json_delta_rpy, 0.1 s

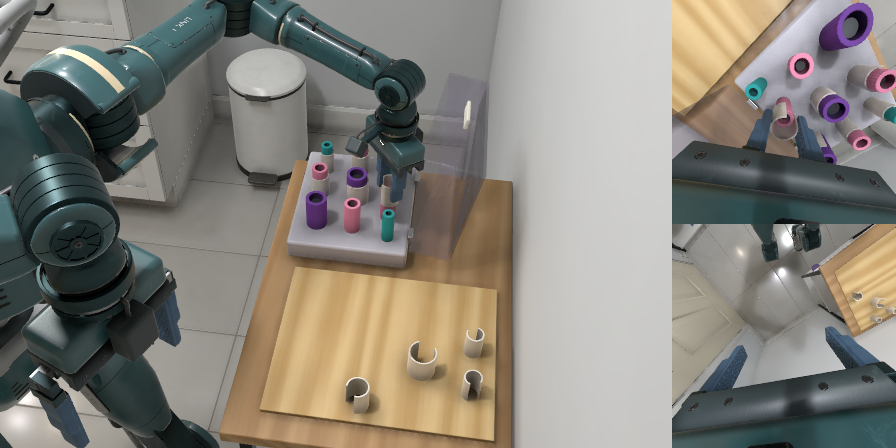R 404 -103 443, 0 0 -100, 0 100 0, 110. L 329 550 111, -2 -1 -100, -86 51 1, 33. Base. Camera 765 -342 1040, -36 59 -72, 86 52 0

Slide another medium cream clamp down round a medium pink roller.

{"left": {"position": {"x": -0.3, "y": 0.0, "z": -10.5}, "grip": 0.21}}
